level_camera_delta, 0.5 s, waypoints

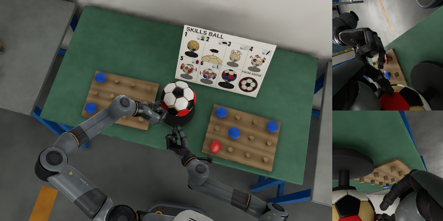R 42 1387 392, -16 -25 96, -69 72 7, 4, tips 17 32 123, 25 61 125, 6 44 75, -13 40 66. L -16 1360 477, 58 51 64, -57 -30 76, 20, tips 16 -21 123, 26 -71 125, 6 -45 64, -14 -43 57. Base. Camera 2334, 0 95 33, 100 0 0

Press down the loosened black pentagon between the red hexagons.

R496497508506498495499t500500500i500500500m500500500r500500501 L501500500500500500485t501492499i499507499m500500499r500500499 B500500500
